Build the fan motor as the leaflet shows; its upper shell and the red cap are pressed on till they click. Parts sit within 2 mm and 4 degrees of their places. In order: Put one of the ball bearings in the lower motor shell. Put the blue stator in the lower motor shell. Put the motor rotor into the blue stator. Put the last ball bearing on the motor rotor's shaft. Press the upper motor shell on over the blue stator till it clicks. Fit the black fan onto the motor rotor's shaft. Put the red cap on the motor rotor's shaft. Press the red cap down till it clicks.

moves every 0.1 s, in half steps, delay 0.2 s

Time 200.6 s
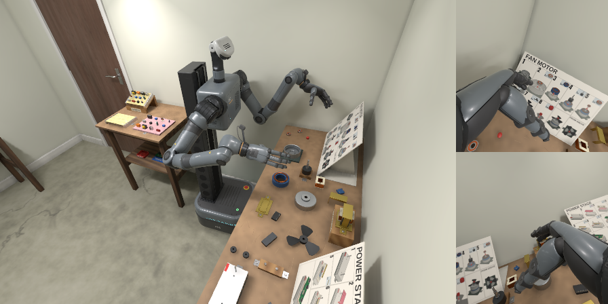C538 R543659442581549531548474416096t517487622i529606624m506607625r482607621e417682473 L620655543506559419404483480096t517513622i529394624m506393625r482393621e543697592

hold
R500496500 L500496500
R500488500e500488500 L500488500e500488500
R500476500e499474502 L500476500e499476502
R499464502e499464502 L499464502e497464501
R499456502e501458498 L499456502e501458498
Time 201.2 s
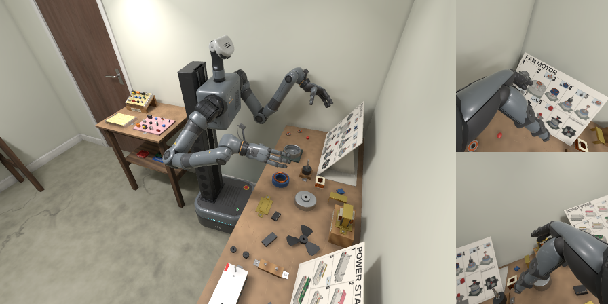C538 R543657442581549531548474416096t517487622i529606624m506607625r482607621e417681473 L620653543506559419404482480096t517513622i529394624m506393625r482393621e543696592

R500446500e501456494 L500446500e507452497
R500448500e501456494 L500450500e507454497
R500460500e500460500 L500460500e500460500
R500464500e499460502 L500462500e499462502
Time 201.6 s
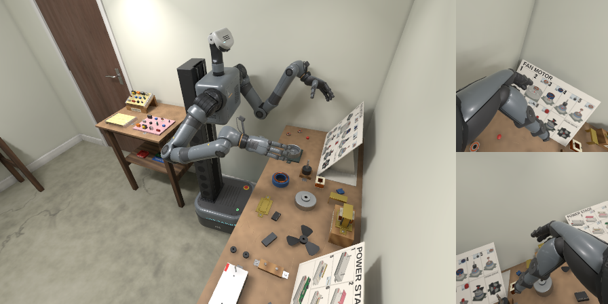C538 R543646442581549531548474416096t517487622i529606624m506607625r482607621e417672472 L620642543506559419404483480096t517513622i529394624m506393625r482393621e544687591

R500460500e500460500 L500460500e500460500
R500456500e501460498 L500458500e501458498
R500460500e500460500 L500460500e498460499
R500462500e499460502 L500460500e499460502
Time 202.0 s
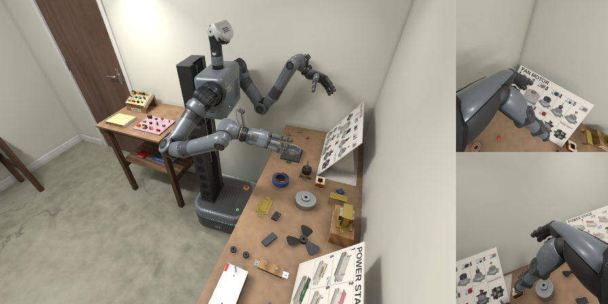C538 R543638442581549531548474416096t517487622i529606624m506607625r482607621e417663472 L620634543506559419404483480096t517513622i529394624m506393625r482393621e544678591

R499460502e499460502 L500460500e499460502
R499458502e500460500 L500460500e500460500
R500460500e500460500 L500460500e498460499
R500460500e500458500 L500460500e497460501
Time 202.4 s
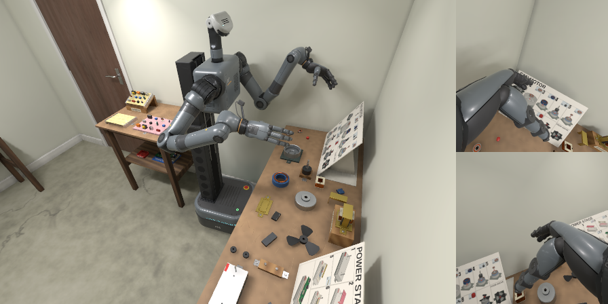C538 R543629442581549531548474416096t517487622i529606624m506607625r482607621e417655472 L620625543506559419404483480096t517513622i529394624m506393625r482393621e544669591

R500460500e500458500 L500458500e499458502
R500458500e500458500 L499458502e500458500
R500460500e500460500 L499460502e497460501
R500466500e500462504 L500468500e493464503
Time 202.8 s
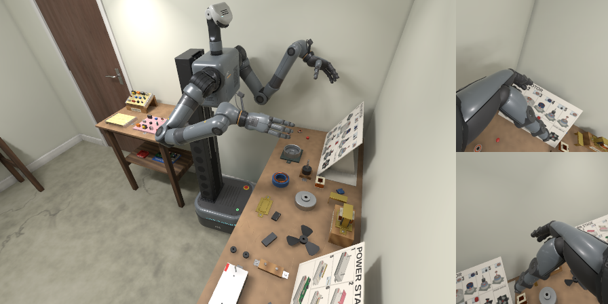C538 R543620442581549531548474416096t517487622i529606624m506607625r482607621e417646472 L620616543506559419404483480096t517513622i529394624m506393625r482393621e544660591

R500478500e497470508 L500478500e491472504
hold
hold
hold
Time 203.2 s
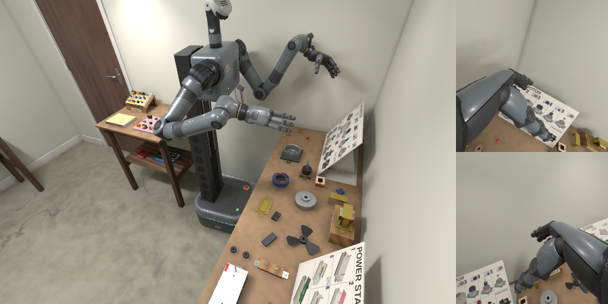C538 R543614442581549531548474416096t517487622i529606623m506607625r482607621e417637473 L620610543506559419404483480096t517513622i529394624m506393625r482393621e543652592

hold
hold
R504516512501502498500
R508540521501504498500
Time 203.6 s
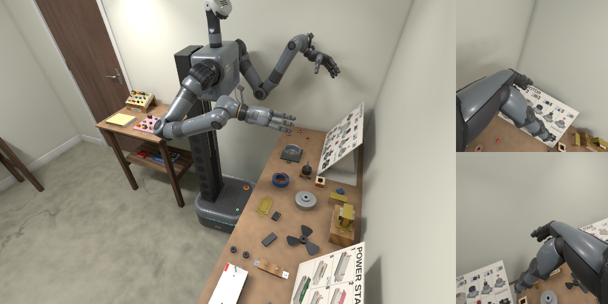C538 R543614442581549531548474416096t517487622i529606623m506607625r482607621e417637473 L620610543506559419404483480096t517513622i529394624m506393625r482393621e542652592

R512562529502506497500
R517576537504506498500
R518586542504506498500
R518590542504506498500
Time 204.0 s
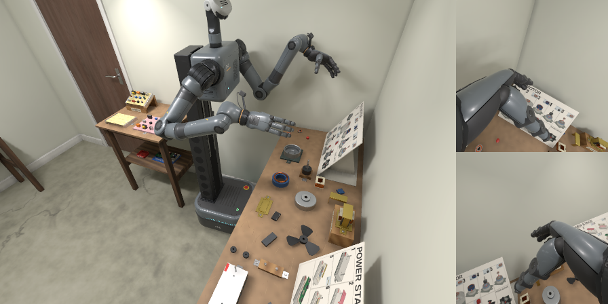C538 R545624447583547529544474414096t517487622i529606623m506607625r482607621e416640479 L620610543506559419404483480096t517513622i529394624m506393625r482393621e543652592

R518590542505508496500
R518588542505508496500
R520588543502506497500
R518590542504506498500
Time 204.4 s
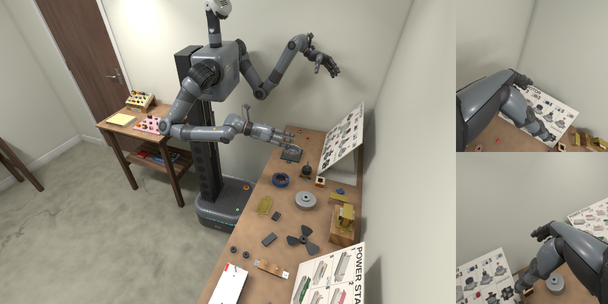C538 R549643456586544526539476411096t517487622i529606623m506607625r482607621e416646491 L620610543506559419404483480096t517513622i529394624m506393625r482393621e543652592

R518586539505508496500
R516580538504506498500
R515564533503504499500
R510546522501504498500
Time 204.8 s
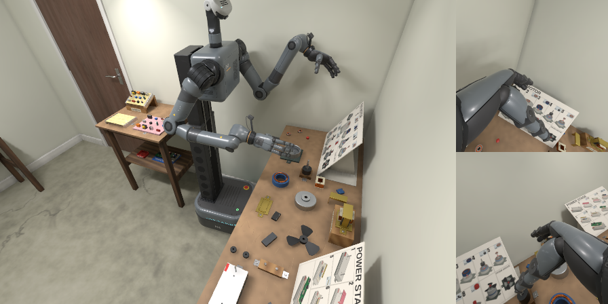C538 R554662465589540522533477408096t517487622i529606623m506607625r482607621e419650503 L620610543506559419404483480096t517513622i529394624m506393625r482393621e543652592

R505524510501502498500
R501508503
hold
hold
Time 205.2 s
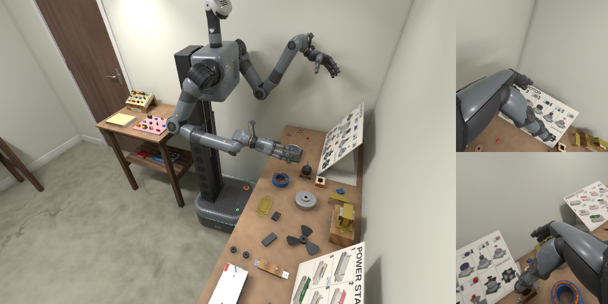C538 R556670469590539521531478408096t517487622i529606623m506607625r482607621e421652507 L620610543506559419404483480096t517513622i529394624m506393625r482393621e543652592

hold
L500500500
B500500499
B500500494
B501500487
B501500479
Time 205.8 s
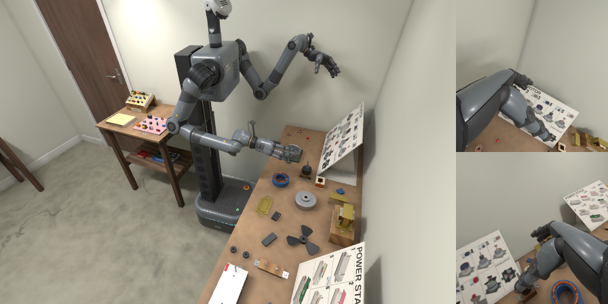C538 R555670469590539521531478408096t517487622i529606623m506607625r482607621e421652507 L620610543506559419404483480096t517513622i529394624m506393625r482393621e543652592

L499500497 B502500473
B502500467
R498500499 B502500461
B502500455
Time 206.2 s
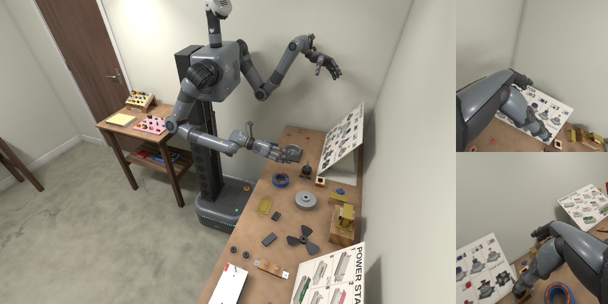C538 R551670464591539516526478406096t517487622i529606623m506607625r482607621e418652509 L619610535501559419403482486096t517513622i529394624m506393625r482393621e544652588

L498498499 B503500450
B504500445
B504500440
L501500498 B504500435
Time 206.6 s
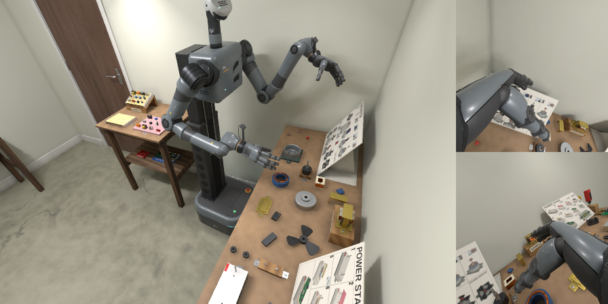C538 R537670453592539504513478403096t517487622i529606623m506607625r482607621e412651516 L615610515491559420402483499096t517513622i529394623m506393625r482393621e548652577

R498500499 B504500430
B504500427
L498500499 B504500424
L498500499 B504500421
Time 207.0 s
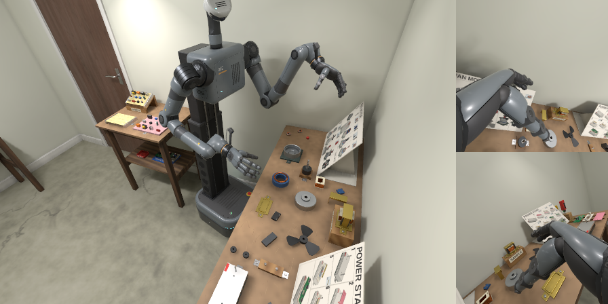C538 R516670441591539486495478403096t517487622i529606623m506607625r482607621e406651526 L604610486475559423403482517096t517513622i529394623m506393625r482393621e550652560

B505500418
B505500416
R500500500500502500500 B505500415
B505499414
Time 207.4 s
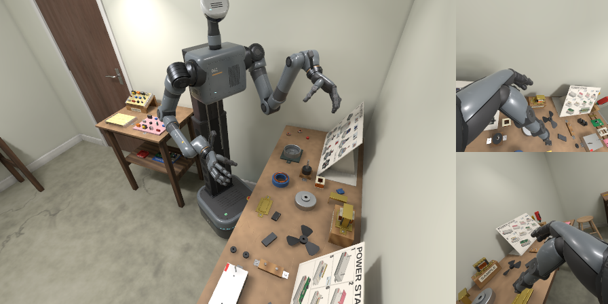C538 R488670432585539465472478407096t517487622i529606623m506607625r482607621e400651541 L584610456458559431410482540096t517513622i529394623m506393625r482393621e548652540

R499498502 B505499413
B505499414
B505500416
B505500417
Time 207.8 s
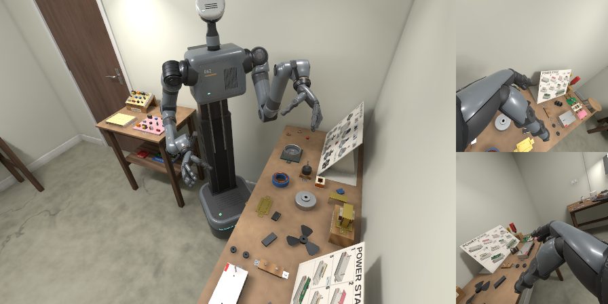C538 R455670431573539444448478417096t517487622i529606623m506607625r482607621e399652559 L554610429442559444423482561096t517513622i529394623m506393625r482393621e541652520

B505500418
B505500421
B505500424
B504500428
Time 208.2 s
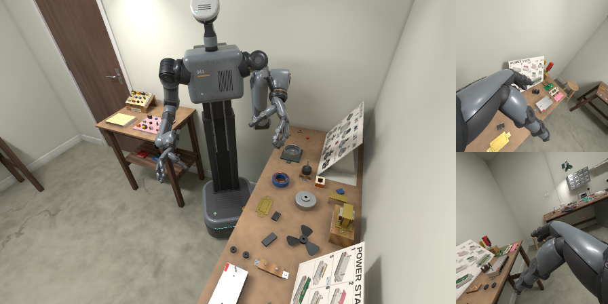C538 R424670437557539428430478433096t517487622i529606623m506607625r482607621e402652575 L519610410430559460441482578096t517513622i529394624m506393625r482393621e530652502

B504500431
B504500436
B504500441
B503500446
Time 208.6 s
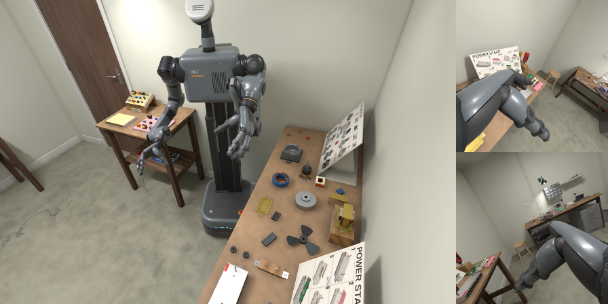C538 R399670449540539417417478450096t517487622i529606623m506607625r482607621e407652588 L486610402423559476459482590096t517513622i529394623m506393625r482393621e516652489

R501500498 L503500499 B503500451
B503500457
B502500463
B502500469
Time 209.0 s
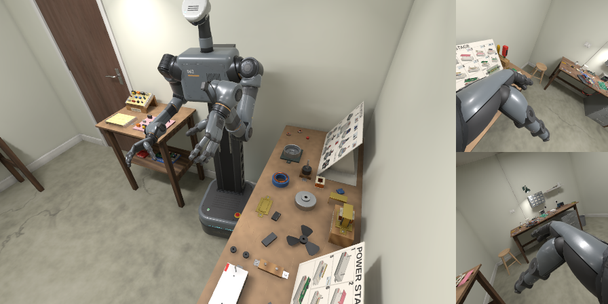C538 R382670461525539412409478464096t517487622i529606623m506607625r482607621e413652597 L460610401420559490475483595096t517513622i529394624m506393625r482393621e504652481

R502500501500498500500 B501500476
R503500499 L502500501 B501500483
L504500500 B501500489
hold
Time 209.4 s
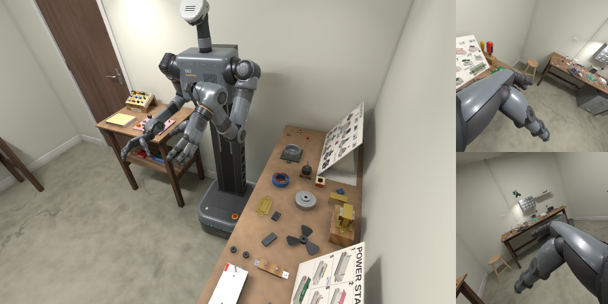C538 R373670470517539410406478473096t517487622i529606623m506607625r482607621e417652602 L445610402419559497484483597096t517513622i529394624m506393625r482393621e497652477

B504500499
B513500501
R499500497 B524500500
B533500500
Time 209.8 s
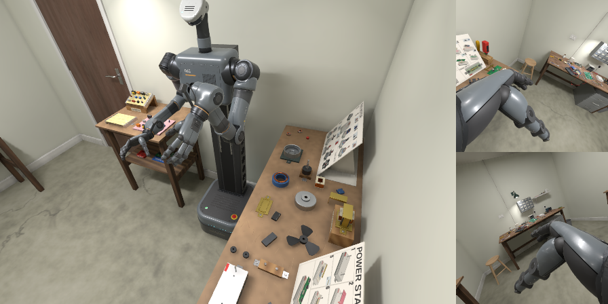C538 R371670471515539409406478474096t517487622i529606623m506607625r482607621e417652603 L442610402419559499486483597096t517513622i529394623m506393625r482393621e495652476

B542500499
B550500499
B556500499
B561500499
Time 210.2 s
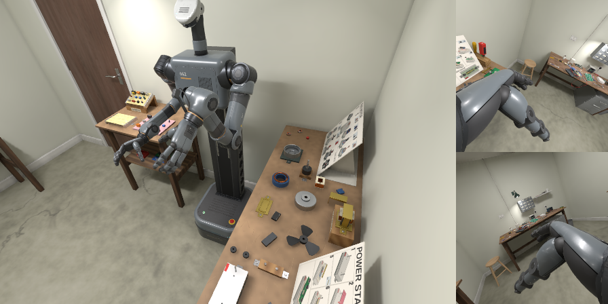C538 R366670458516539409406478474096t517487622i529606623m506607625r482607621e412652590 L437610390419559499486483597096t517513622i529394624m506393625r482393621e490652464

B565500499
B567500499
B568500499
B568500500
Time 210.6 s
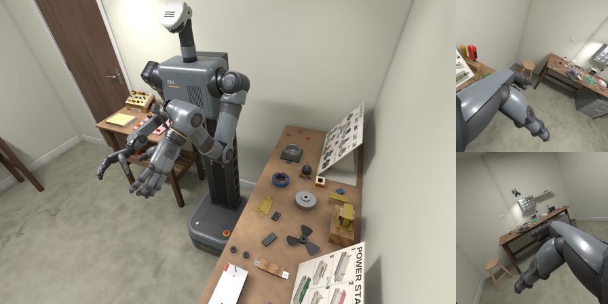C538 R356670435515539409406478474096t517487622i529606623m506607625r482607621e402652566 L426609366419559499486483597096t517513622i529394623m506393625r482393621e479652440

B565500500
B561500500
B556500500
B549500500
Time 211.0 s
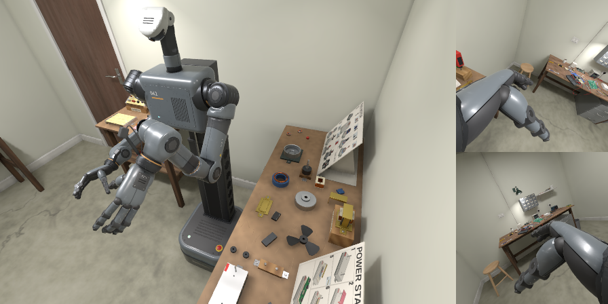C538 R343670407515539409406478474096t517487622i529606623m506607625r482607621e390652539 L414610338419559499486482597096t517513622i529394623m506393625r482393621e467652413

B541500500
B533500500
B523500500
B513500500
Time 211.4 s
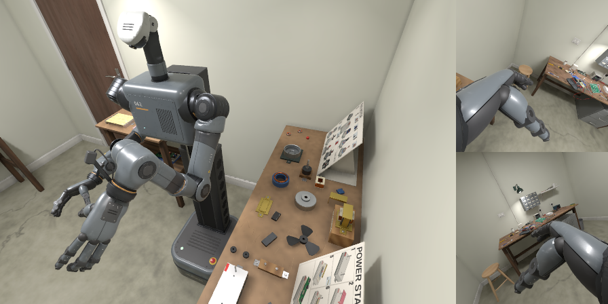C538 R335670387515540409406478474096t517487622i529606623m506607625r482607621e381652519 L405610318419559499486482597096t517513622i529394623m506393625r482393621e458652393

hold
B501500506
B500500515
B501500525
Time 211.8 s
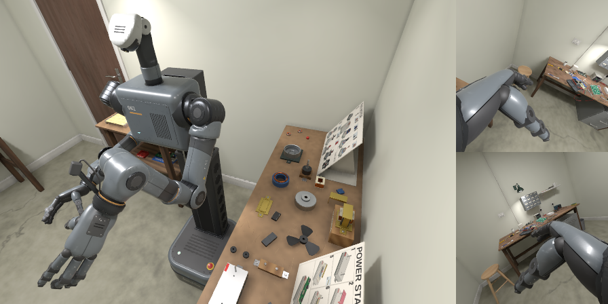C538 R332670381515540409406478475096t517487622i529606623m506607625r482607621e378652513 L402610312419559499486482597096t517513622i529394623m506393625r482393621e456652387

B501500533
L502502497 B502500540
R503500499 B502500547
L503498502 B503500553
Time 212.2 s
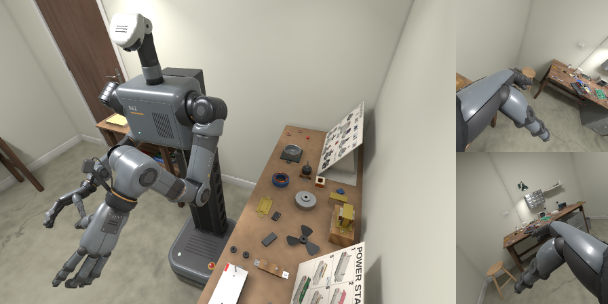C538 R337670375521539410408478469096t517487622i529606623m506607625r482607621e375652510 L411610311419559494480483596096t517513622i529394624m506393625r482393621e460652388

B503500559
R501500498 B503500564
L501500498 B503500569
B504500574
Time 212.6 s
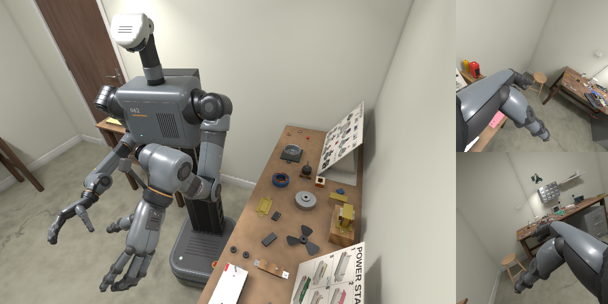C538 R352670360535539415414478455096t517487622i529606623m506607625r482607621e369652499 L436610308421559482466483592096t517513622i529394624m506393625r482393621e471652392

B504500578
L502500501 B504500581
B504500582
B504500583
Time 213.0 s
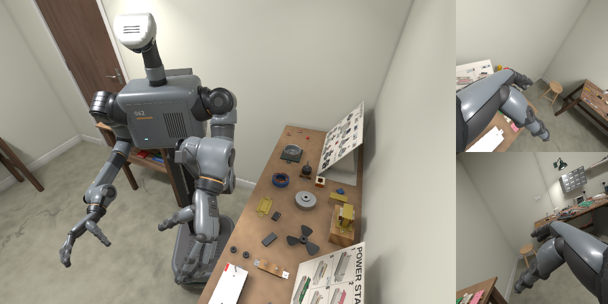C538 R376670343552539424425478437096t517487622i529606623m506607625r482607621e362652482 L469610311427559465446483583096t517513622i529394623m506393625r482393621e485652401

B504500584
R502498501 B504500584
B504500582
R500500500 B503500580
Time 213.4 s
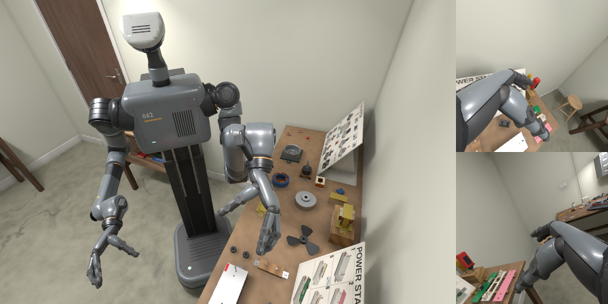C538 R407670331569539440443478421096t517487622i529606623m506607625r482607621e359652463 L505610323438559448428482567096t517513622i529394623m506393625r482393621e499652414

B503500577
B504500573
B504500567
B503500562
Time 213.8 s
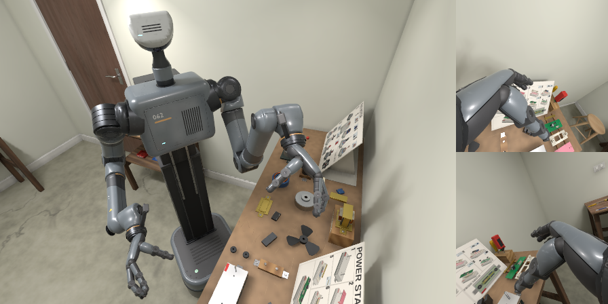C538 R439670327582539458464478409096t517487622i529606623m506607625r482607621e361652443 L536610343452559435414482547096t517513622i529394623m506393625r482393621e508652430

B503500556
B503500549
B502500542
R497500501 L498500499 B501500535
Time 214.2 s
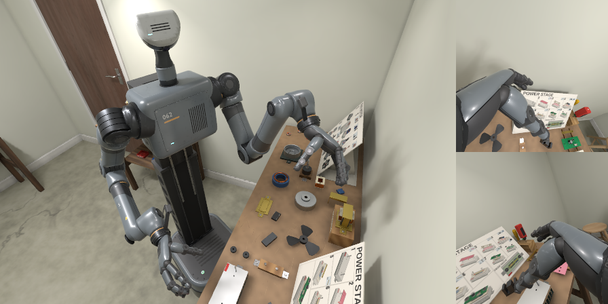C538 R464670329588539474482478404096t517487622i529606623m506607625r482607621e366652429 L557610363465559427406482530096t517513622i529394623m506393625r482393621e513652443

L497500498 B501500527
B501500519
R498500499 B501500511
L499500497
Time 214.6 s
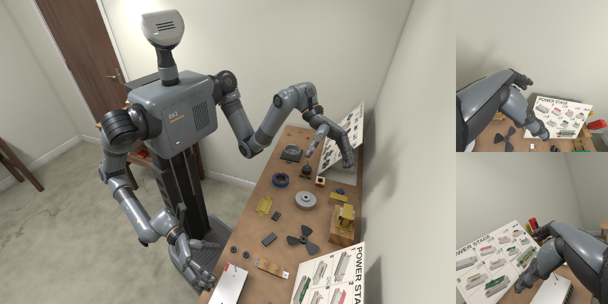C538 R478670333591539484493478403096t517487622i529606623m506607625r482607621e370652421 L567610377474559423404482520096t517513622i529394623m506393625r482393621e514652451

R498500499
hold
hold
hold
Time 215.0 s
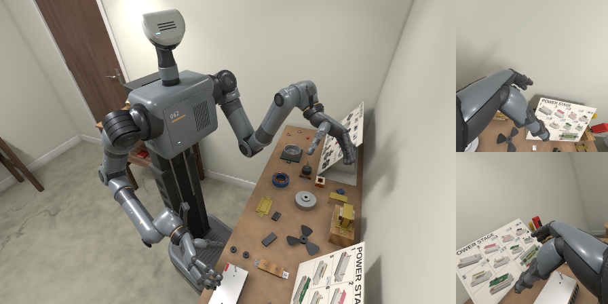C538 R481670334591539486495478403096t517487622i529606623m506607625r482607621e370652419 L569610379475559423403482518096t517513622i529394623m506393625r482393621e514652453

hold
hold
Lm500504500
Lm500524498r501516502
Lm500550481r504543493
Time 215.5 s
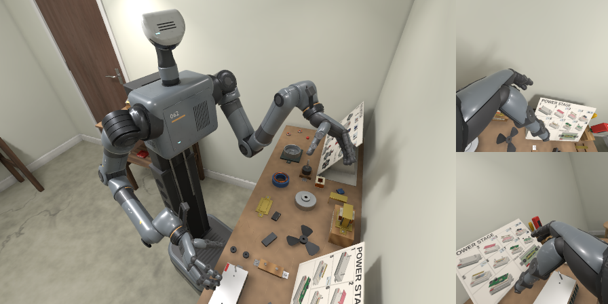C538 R481670334591539486494478403096t517487622i529606623m506607625r482607621e370652419 L568610379475559423403482518096t517513622i529394623m506393625r482393621e514652453

Li500501500m500555457r505562466
Lm500534457r503547449
Lm500513474r501522459
hold
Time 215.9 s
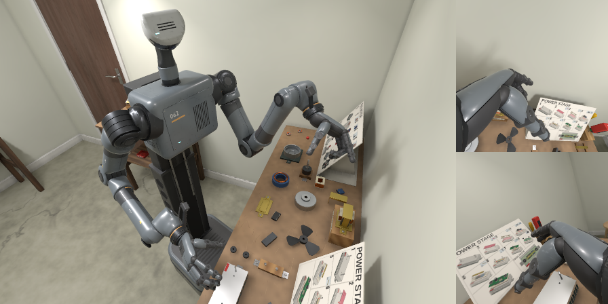C538 R481670334591539486494478403096t517487622i529606623m506607625r482607621e370652419 L568610379475559423403483518073t517513622i529395624m506451594r487450601e514652453

Lm500501495r500501493
Lt500499500i499504501r500500495
L505508518502496501500t500493502i499512502m500500497e511506524
L513516539505490503500t500488502i498516501e525510554
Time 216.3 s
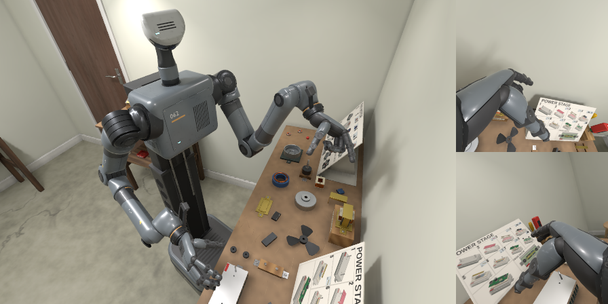C538 R481670334591539486494478403096t517487622i529606623m506607625r482607621e370652419 L568610379475559423403483518071t517513622i529395624m506456577r487460570e514652453

L523526564507484507500t500486501i499513500e534512581
L532534581509478508500i499511499e529512589
L535538591510476506500i499512500e509514572
L536538593512476507500i499506500e493514552
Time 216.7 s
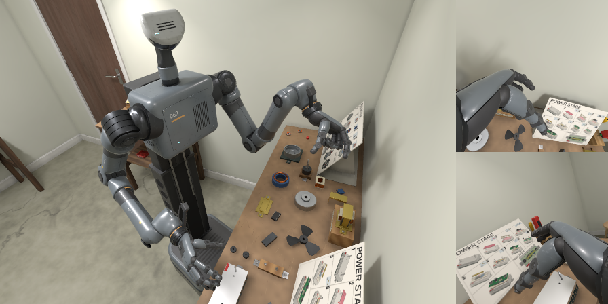C538 R481670334591539486494478403096t517487622i529606623m506607625r482607621e370651419 L572614389481561423403479508051t517501624i527412625m506456575r487460567e519654463

L534538592511476509500t500497498i500505500e488512542
L535538591511476509500t500492499i500503500
L537540592512476507500t500488500
L538540594512474507500t500496500i500504500
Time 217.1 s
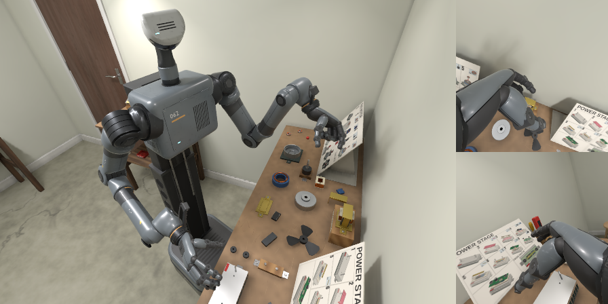C538 R481670334591539486495478403096t517487622i529606623m506607625r482607621e370652419 L580622409491566426404473488040t517495623i526421625m506456575r487460567e519657476

L536540593514474508500t501482499i499521496m500500498r500499498
L535538591514476508500t500499500i500500501m500501500r500499500
L535538591512476507500t499500500i500497500m500500501
L537540592511474509500t499504500i501489501m500500501r500500501e490502539
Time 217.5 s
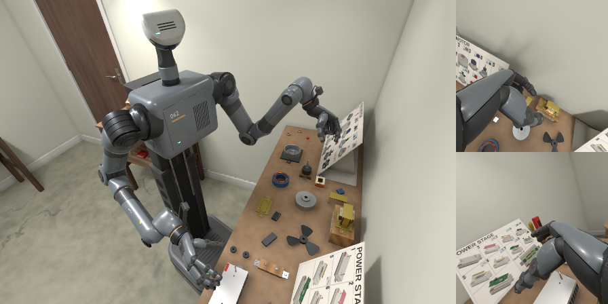C538 R481670334591539486495478403096t517487622i529606623m506607625r482607621e370652419 L589631430500572431410469468019t517481623i525434623m506456574r487460566e516659484

L537540592511474509500
L537538592512476507500
L537540592512476507500
L535540591512474507500
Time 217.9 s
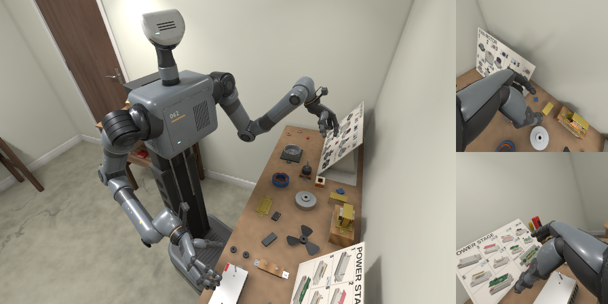C538 R481670334591539486494478403096t517487622i529606623m506607625r482607621e370652419 L597640450508578437420467449027t517484623i526424625m506456575r487459567e514659492

L532540593512474507500
L527542592512474507500e496496533
L520544593514474508500e492496535
L514546594514474508500
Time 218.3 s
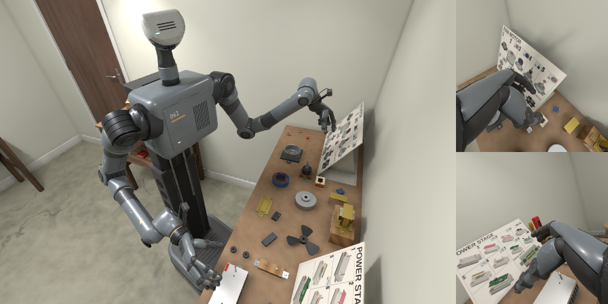C538 R481670334591539486495478403096t517487622i529606623m506607625r482607621e370652419 L605649471514583446433468433027t517484623i526424625m506456575r487459567e513659498

L509548595512474507500
L504548592512474507500
L498550591512474507500
L492552592512476507500
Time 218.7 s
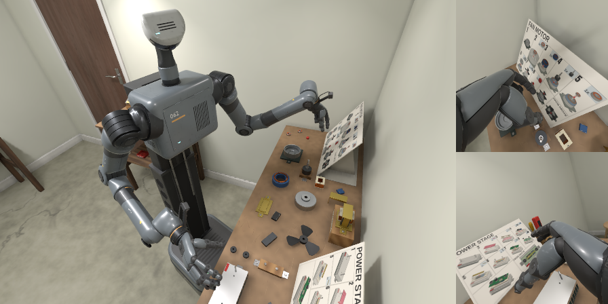C538 R481670334591539486494478403096t517487622i529606623m506607625r482607621e370652419 L608660492518589457450470419027t517484623i526424625m506456575r487459567e510658504

L490552591512476507500
L492552592512474507500e484496525
L492554592511474509500e489494526
L491552593512474507500
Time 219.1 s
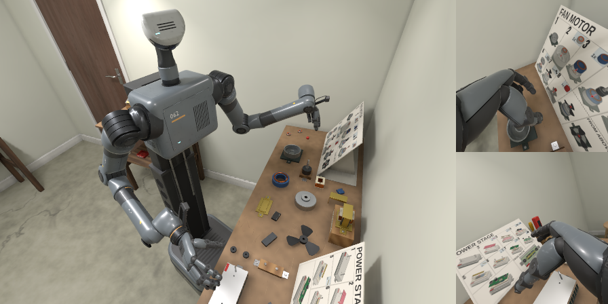C538 R481670334591539486495478403096t517487622i529606623m506607625r482607621e370652419 L607671512519593468468475409027t517484623i526424625m506456575r487459567e506658509

L492552592512476507500
L492552592512476507500
L492552592512474507500
L492552592512474507500
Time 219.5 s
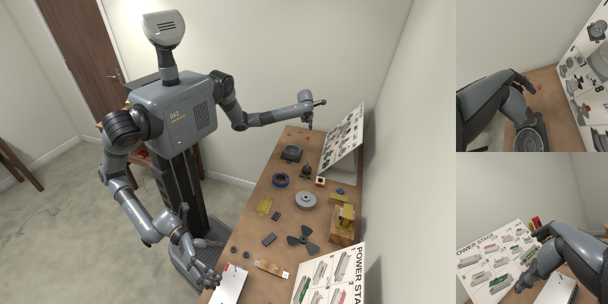C538 R481670334591539486495478403096t517487622i529606623m506607625r482607621e370652419 L605683533518596479487481403027t517484623i526424625m506456575r487459567e504657513

L492552592512476507500
L493552590512476507500e523482519
L493552590512474507500
L494550588512476507500
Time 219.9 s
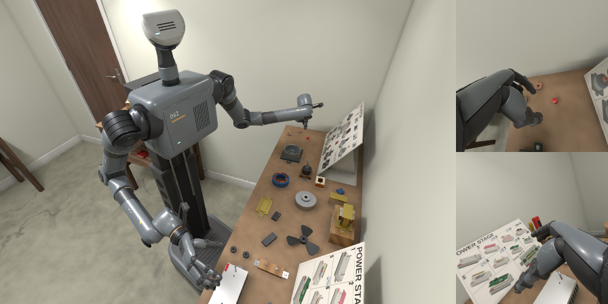C538 R481670334591539486495478403096t517487622i529606623m506607625r482607621e370652419 L603694554515598490506489401027t517484623i526424625m506456575r487459567e507655516

L495542572510480506500
L498530553508486505500
L499516528505492503500
L499504509
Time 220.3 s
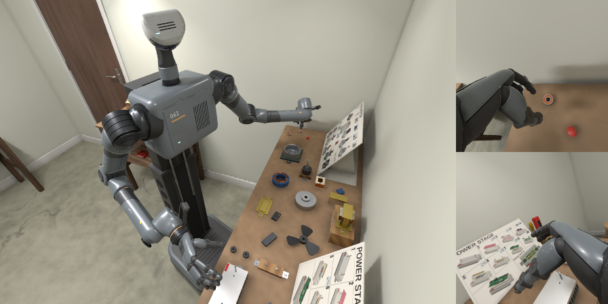C538 R481670334591539486495478403096t517487622i529606623m506607625r482607621e370652419 L601704571510599500523497403027t517484623i526424625m506456575r487459567e514650519

L500500500
hold
hold
hold
hold
